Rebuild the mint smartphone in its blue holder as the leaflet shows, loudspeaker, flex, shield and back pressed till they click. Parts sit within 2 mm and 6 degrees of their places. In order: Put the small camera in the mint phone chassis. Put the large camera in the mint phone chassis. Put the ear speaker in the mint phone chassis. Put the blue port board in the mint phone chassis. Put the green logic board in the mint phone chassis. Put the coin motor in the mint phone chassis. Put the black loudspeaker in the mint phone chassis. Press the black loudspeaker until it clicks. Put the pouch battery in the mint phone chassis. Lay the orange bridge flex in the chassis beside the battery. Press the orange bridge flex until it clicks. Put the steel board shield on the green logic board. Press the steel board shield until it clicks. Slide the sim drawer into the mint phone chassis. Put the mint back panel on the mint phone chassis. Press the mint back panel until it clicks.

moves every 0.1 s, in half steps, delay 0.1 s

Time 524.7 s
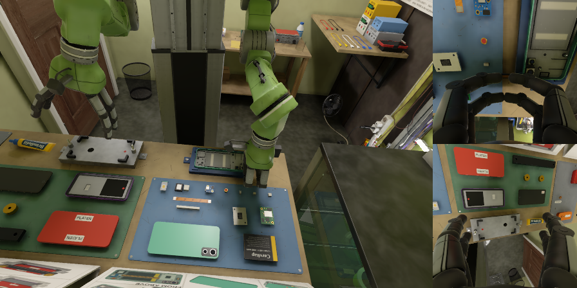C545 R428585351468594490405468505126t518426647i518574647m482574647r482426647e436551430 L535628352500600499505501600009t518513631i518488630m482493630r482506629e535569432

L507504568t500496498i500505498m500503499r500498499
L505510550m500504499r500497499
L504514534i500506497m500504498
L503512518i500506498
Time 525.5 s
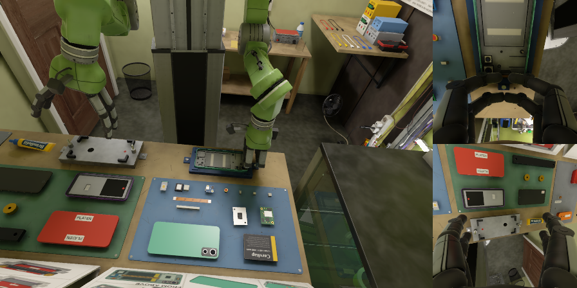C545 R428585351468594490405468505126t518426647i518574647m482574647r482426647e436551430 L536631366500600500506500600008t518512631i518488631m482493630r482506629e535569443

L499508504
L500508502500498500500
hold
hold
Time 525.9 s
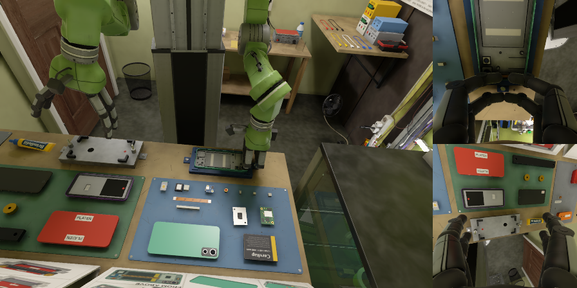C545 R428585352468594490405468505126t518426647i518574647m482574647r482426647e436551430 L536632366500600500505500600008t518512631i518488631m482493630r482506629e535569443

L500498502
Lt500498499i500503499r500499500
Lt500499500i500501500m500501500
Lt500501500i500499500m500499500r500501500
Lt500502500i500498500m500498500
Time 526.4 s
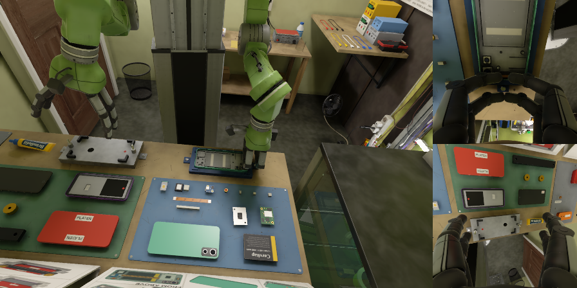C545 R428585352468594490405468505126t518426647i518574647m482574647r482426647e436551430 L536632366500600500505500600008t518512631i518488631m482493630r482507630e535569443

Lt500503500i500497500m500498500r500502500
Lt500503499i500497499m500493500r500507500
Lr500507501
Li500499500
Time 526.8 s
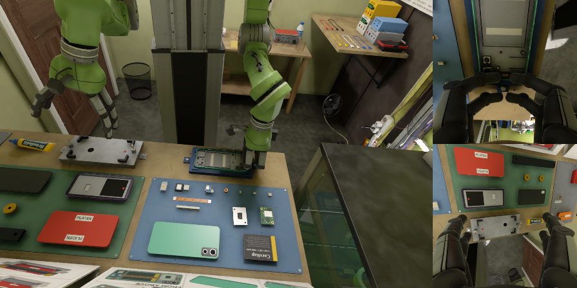C545 R428585351468594490405468505126t518426647i518574647m482574647r482426647e436551430 L536632366500600500505500600015t518516630i518485630m482487630r482512630e535569443

L498498502
L498488502t500499500
L500478500r500501500
L500484500
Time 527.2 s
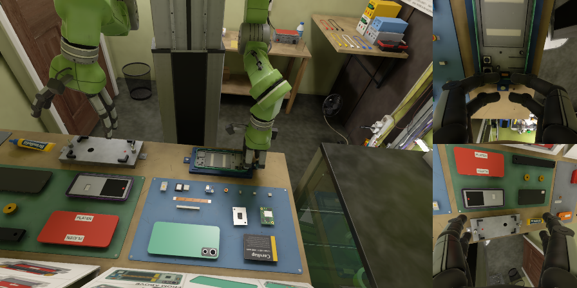C545 R428585351468594490405468505126t518426647i518574647m482574647r482426647e436551430 L536630366500600500505500600015t518515630i518484631m482485630r482514630e535569443

L500494500
hold
hold
L484488491501500506500t500506500i500495499m500494500r500506500
L467480478500500512500
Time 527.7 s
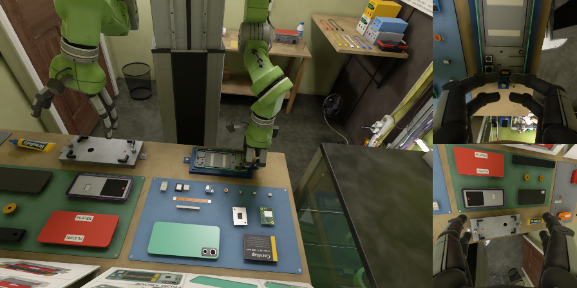C545 R428585352468594490405468505126t518426647i518574647m482574647r482426647e436551430 L535628366498600500505500600017t518516630i518483631m482484630r482516630e535568442

L451478465501500516500i500495500
L439482457501500518500
L430486450500500520500
L427492447500500520500
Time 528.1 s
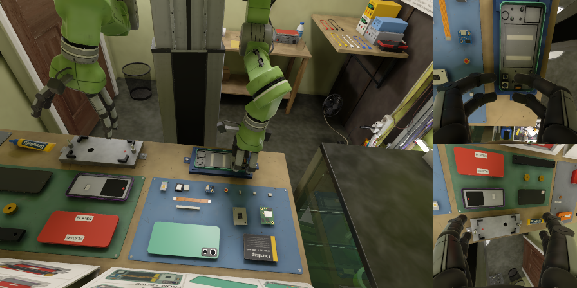C545 R428585351468594490405468505126t518426647i518574647m482574647r482426647e436551430 L522624357486599501505500600026t518521630i518479630m482479630r482521630e535567433

L427500447502500520500
L430504450499500518500
L437508457499500518500
L446512463499500516500
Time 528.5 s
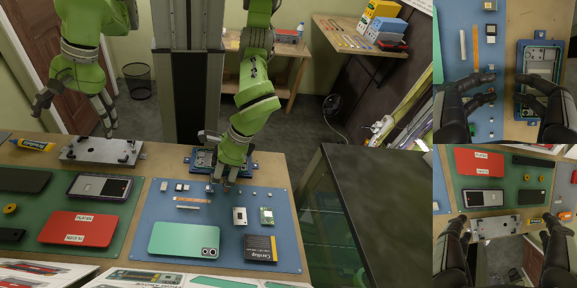C545 R428585351468594490405468505126t518426647i518574647m482574647r482426647e436551430 L507625346473596502505499600026t518521630i518479631m482479630r482521630e533566421

L462518472499500514500
L476520482498500511500
L488514492499500506500
hold
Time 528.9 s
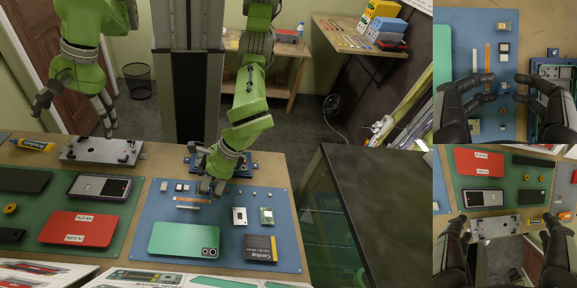C545 R428585351468594490405468505126t518426647i518574647m482574647r482426647e436551430 L501629341466594502506500600026t518521630i518479631m482479630r482521630e532567416

hold
hold
L501508504
L501518504498498502500
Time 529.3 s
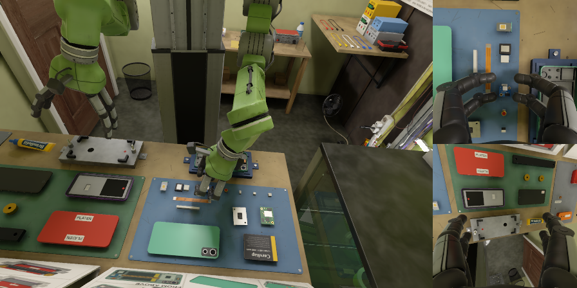C545 R428585351468594490405468505126t518426647i518574647m482574647r482426647e436551430 L501629342466594502506500600026t518521630i518479631m482479630r482521630e532567416

L500518502
L500514502
hold
hold
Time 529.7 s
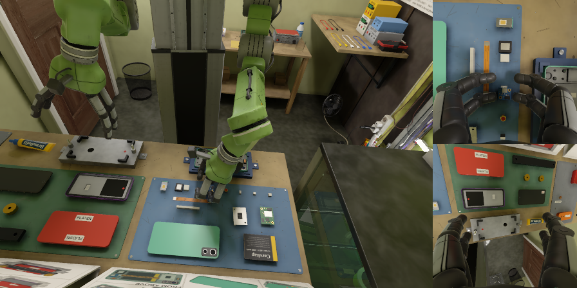C545 R428585351468594490405468505126t518426647i518574647m482574647r482426647e436551430 L501633342465594501505500600026t518521630i518479631m482479630r482521630e533568417

hold
Lt500494500i500505500m500504500r500495500
hold
Li500505500m500504500r500495500
Lt500501500i500501500m500501500r500499500
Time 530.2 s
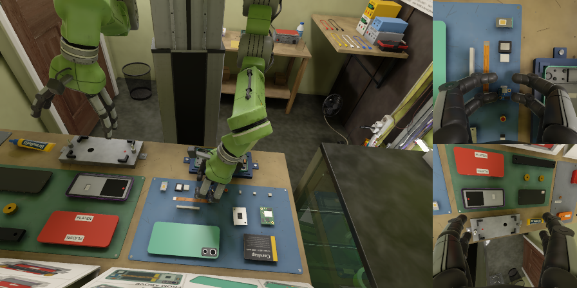C545 R428585351468594490405468505126t518426647i518574647m482574647r482426647e436551430 L501633342465594501505500600017t518516630i518483631m482482630r482517630e533568417

Lt500500499i500504498m500504498r500496498
Lt500499499i500504498m500505498r500495498
Lt500497499i500504498m500506498
hold
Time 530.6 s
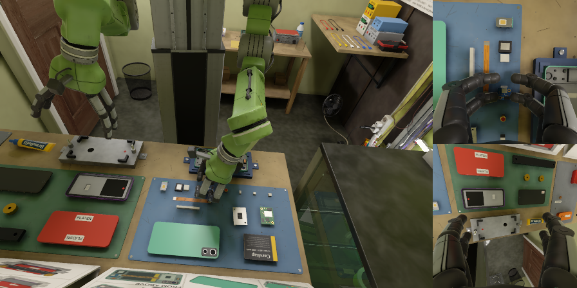C545 R428585351468594490405468505126t518426647i518574647m482574647r482426647e436551430 L501633342465594501505500600013t518515629i518487629m482483630r482517631e533568417

hold
Lr500494497
L501494504
L499486504
L498480509
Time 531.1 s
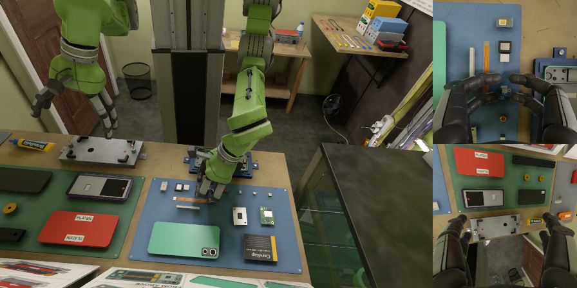C545 R428585351468594490405468505126t518426647i518574647m482574647r482426647e436551430 L501632342465594501505500600010t518513629i518488628m482483631r482517631e533568417

L495480517
L495486519
L496492513
hold
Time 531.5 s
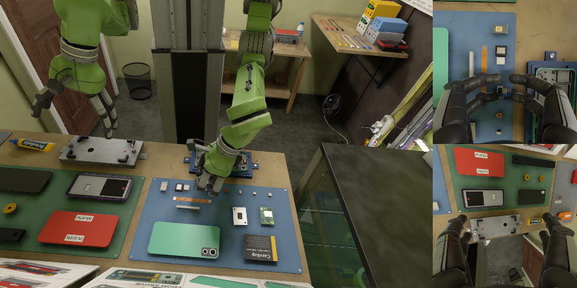C545 R428585351468594490405468505126t518426647i518574647m482574647r482426647e436551430 L500629345465594501505501600009t518513629i518488628m482483631r482517631e533567420

hold
hold
L495494519500500498500e501506516
L487490541e501506536
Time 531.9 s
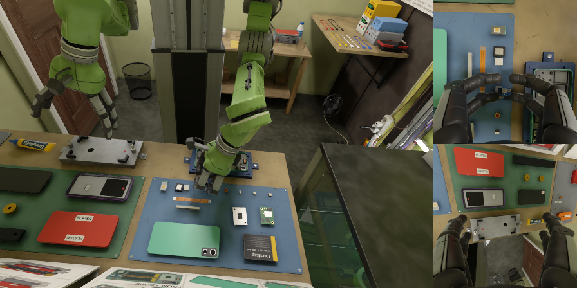C545 R428585351468594490405468505126t518426647i518574647m482574647r482426647e436551430 L500628345465594501505500600009t518513629i518488628m482483631r482517631e533568421

L480490559499500496500e504502552
L476494568e507500558
L478502567499500496500e508502555
L481506561
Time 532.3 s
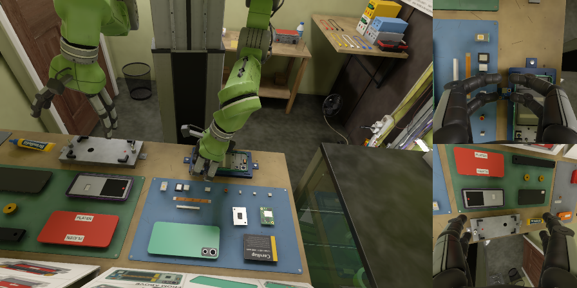C545 R428585352468594490405468505126t518426647i518574647m482574647r482426647e436551430 L496627357468595500505501600009t518513629i518488628m482483631r482517631e534568433

L486512545500500498500
L489516530
L495510515
hold
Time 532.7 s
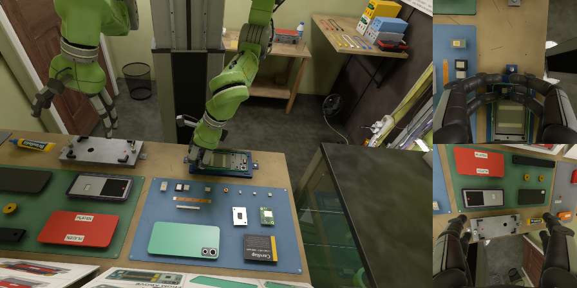C545 R428585352468594490405468505126t518426647i518574647m482574647r482426647e436551430 L493629366469595500505502600009t518513629i518488628m482483631r482517631e536569439

hold
hold
L498506502500502500500
L498510502
hold
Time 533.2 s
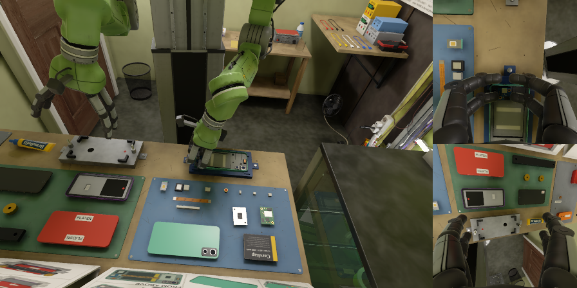C545 R428585351468594490405468505126t518426647i518574647m482574647r482426647e436551430 L493630366469595500505501600009t518513629i518488628m482483631r482517631e536569439

L500502502
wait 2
Lt500501500m500505498r500495498
Lt500503501i500497501m500502499r500498499
Lt500506502i500493502m500499500r500502500
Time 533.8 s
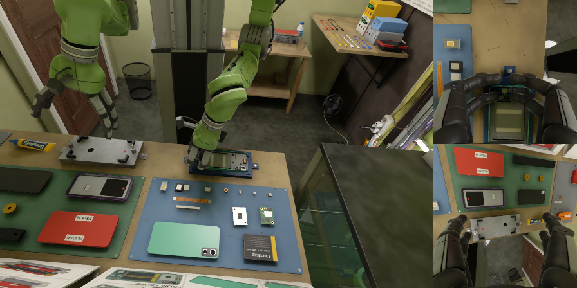C545 R428585352468594490405468505126t518426647i518574647m482574647r482426647e436551430 L493631366469595500505502600010t518514629i518488628m482483631r482517631e536569439

Li500493502m500497500r500503500
Lr500504500
Lm500497500
Lt500501500r500503501
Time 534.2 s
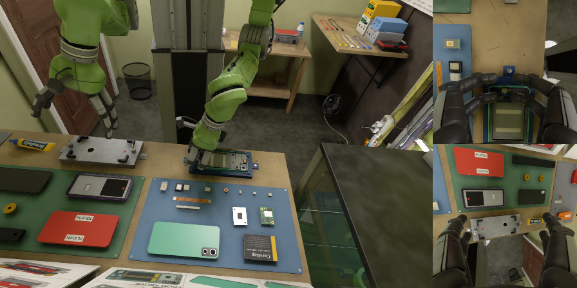C545 R428585352468594490405468505126t518426647i518574647m482574647r482426647e436551430 L493631366469595500505502600023t518519631i518481630m482481630r482520630e536569439

Lm500497501
L500494500r500499500
L500482500r500499500
L500480500m500499501
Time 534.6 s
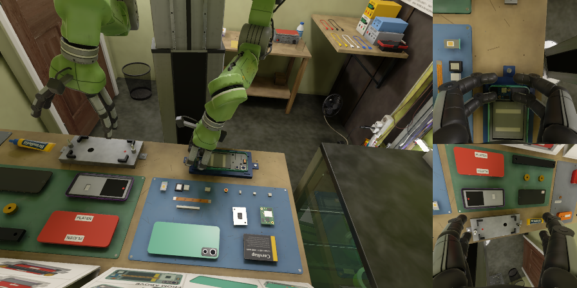C545 R428585351468594490405468505126t518426647i518574647m482574647r482426647e436551430 L493629366469595500505502600023t518520631i518481630m482479631r482520631e536569439

L500488502m500501500
hold
hold
hold
L508492490500486498500t500505500i500494501m500495500r500506500
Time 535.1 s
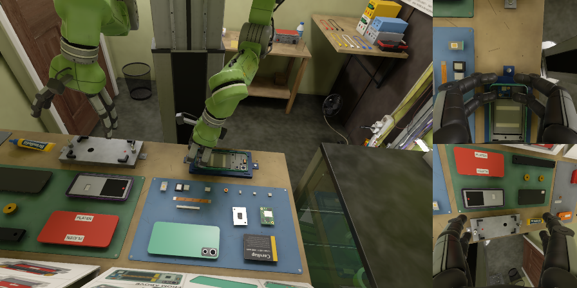C545 R428585352468594490405468505126t518426647i518574647m482574647r482426647e436551430 L493628366469595500505502600024t518520631i518481630m482479631r482520631e536568439

L518486478499472496500
L527486471497466496500t500504500i500495500
L533488467497464496500
L536490465497462496500
